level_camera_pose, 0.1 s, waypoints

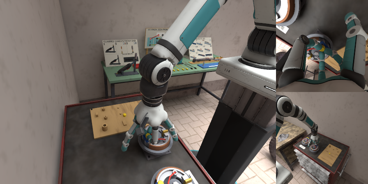R 55 396 352, 1 100 0, -25 0 97, 10, tips 0 -13 132, 89 -29 145, 8 11 133, -8 11 132, -90 -29 145. Base. Camera 476, 3 52 85, 100 -5 0
R514599338501600500475500597010t500500500i500500500m500500500r500500500l500500500 B500500500

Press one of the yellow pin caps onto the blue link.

R514600338501600500475500597000t500512491m493488490r507491492
